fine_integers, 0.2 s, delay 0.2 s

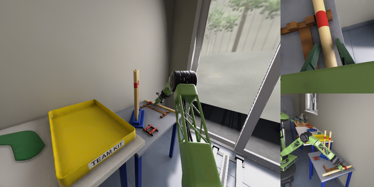R 1077 5 19, 41 40 -82, 70 -71 0, 50. Base. Head 0 19. Camera 33 194 533, 94 -1 -33, -1 -100 0
107679,467,1850,-25873,-10562,-8128,4964,0,0,0,-67,3360

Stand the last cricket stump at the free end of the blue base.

107760,460,1690,-25880,-10560,-8130,963,4,6,-1,-72,3364
